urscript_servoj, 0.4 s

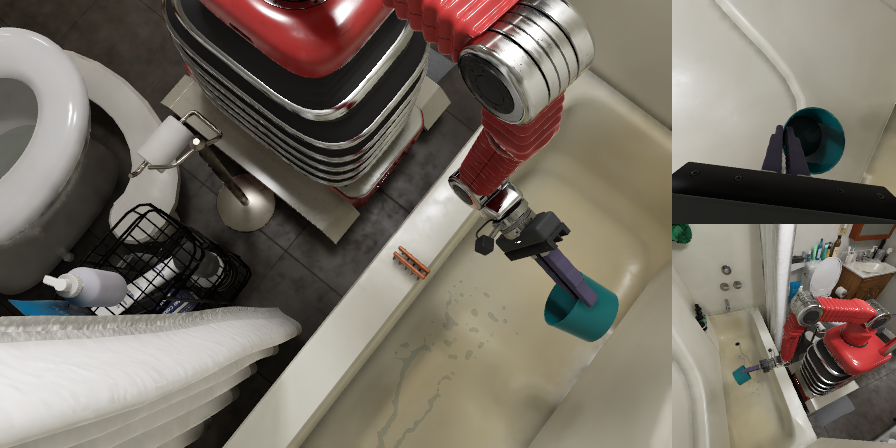R joints 9 69 107 -1 -79 76, 732 -103 683, 98 -13 -14, -17 -22 -96, 6. Camera 412 -389 1749, -8 11 -99, 78 63 0
servoj([0.1485, 1.2115, 1.8743, -0.0132, -1.3713, 1.3236])
rq_move(243)

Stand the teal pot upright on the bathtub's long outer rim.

servoj([0.0906, 1.0643, 2.0444, -0.0174, -1.0681, 0.8625])
rq_move(254)
